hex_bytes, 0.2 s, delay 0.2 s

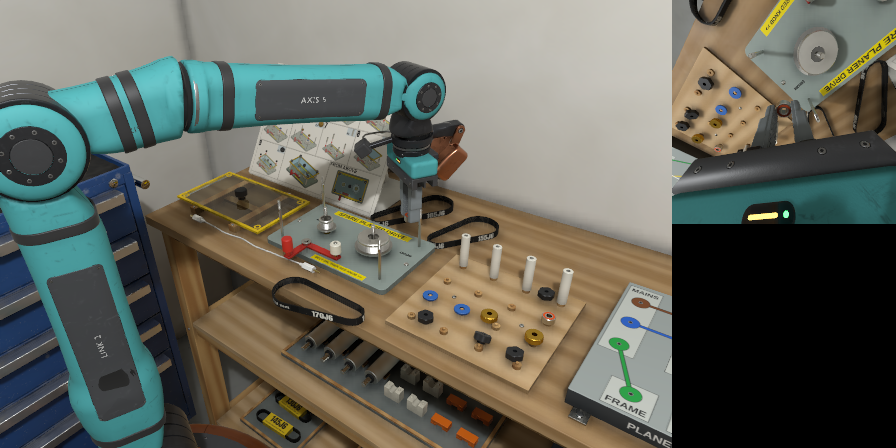R 114 485 844, 1 100 -1, -31 1 95, 21. Camera 612, -2 51 86, 100 5 0

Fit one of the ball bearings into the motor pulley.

944A6A8017FE7FF750FF7
